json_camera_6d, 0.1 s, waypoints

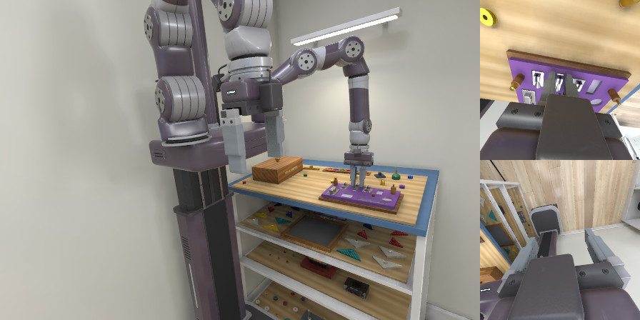R 30 -5 392, 11 97 23, -65 25 -72, 94. L 466 91 924, 4 99 16, 76 8 -65, 20. Base. Camera 405, -11 -97 -23
{"right": {"position": [0.030, -0.005, 0.392], "rotation": [0.752, 0.077, -0.655, -0.651, 0.246, -0.719], "gripper": 0.094}, "left": {"position": [0.466, 0.091, 0.924], "rotation": [0.654, -0.143, 0.743, 0.756, 0.078, -0.650], "gripper": 0.020}, "base": [0.000, 0.000, 0.000]}

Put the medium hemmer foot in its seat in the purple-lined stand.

{"right": {"position": [0.030, -0.005, 0.392], "rotation": [0.752, 0.076, -0.655, -0.651, 0.246, -0.718], "gripper": 0.094}, "left": {"position": [0.467, 0.078, 0.928], "rotation": [0.657, -0.142, 0.740, 0.753, 0.068, -0.655], "gripper": 0.020}, "base": [0.000, 0.000, 0.000]}
